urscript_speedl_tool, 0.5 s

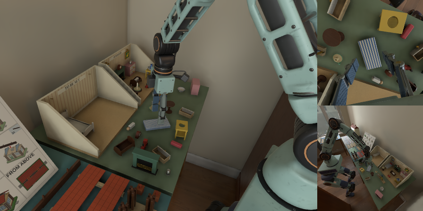R 46 494 639, 0 100 0, 29 0 -96, 71. Base. Camera 557, 6 58 81, 100 -10 0

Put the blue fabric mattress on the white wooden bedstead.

speedl(in_tool([-0.001, 0.001, 0.064, 0.00, 0.00, 0.00]), a=5)
rq_move(124)
set_base([0.000, 0.000, 0.000])
